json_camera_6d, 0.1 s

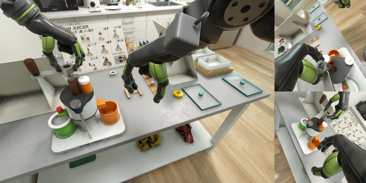R 16 1 316, 0 75 66, -82 -38 43, 51, tips 15 14 124, 24 79 125, 7 80 125, -10 40 66, -22 39 60. L -211 -76 408, -11 79 61, -90 18 -40, 30, tips 15 -24 125, 24 -67 125, 7 -70 125, -10 -42 56, -22 -42 51. Base. Head 0 41. Camera 1337, 0 -75 -66
{"right": {"position": [0.016, 0.001, 0.316], "rotation": [-0.575, 0.541, -0.614, -0.818, -0.381, 0.430], "gripper": 0.051, "thumb": [0.015, 0.014, 0.124], "index": [0.024, 0.079, 0.125], "middle": [0.007, 0.080, 0.125], "ring": [-0.010, 0.040, 0.066], "little": [-0.022, 0.039, 0.060]}, "left": {"position": [-0.211, -0.076, 0.408], "rotation": [0.424, 0.589, -0.688, -0.899, 0.184, -0.397], "gripper": 0.030, "thumb": [0.015, -0.024, 0.125], "index": [0.024, -0.067, 0.125], "middle": [0.007, -0.070, 0.125], "ring": [-0.010, -0.042, 0.056], "little": [-0.022, -0.042, 0.051]}, "base": [0.000, 0.000, 0.000], "head": [0.000, 0.722]}

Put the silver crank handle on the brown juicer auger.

{"right": {"position": [0.017, 0.001, 0.316], "rotation": [-0.575, 0.541, -0.614, -0.818, -0.382, 0.430], "gripper": 0.050, "thumb": [0.015, 0.014, 0.124], "index": [0.023, 0.080, 0.125], "middle": [0.007, 0.080, 0.125], "ring": [-0.010, 0.040, 0.066], "little": [-0.021, 0.040, 0.059]}, "left": {"position": [-0.213, -0.073, 0.409], "rotation": [0.429, 0.603, -0.673, -0.898, 0.201, -0.392], "gripper": 0.015, "thumb": [0.017, -0.047, 0.118], "index": [0.022, -0.057, 0.122], "middle": [0.006, -0.060, 0.122], "ring": [-0.010, -0.042, 0.057], "little": [-0.021, -0.042, 0.051]}, "base": [0.000, 0.000, 0.000], "head": [-0.002, 0.723]}
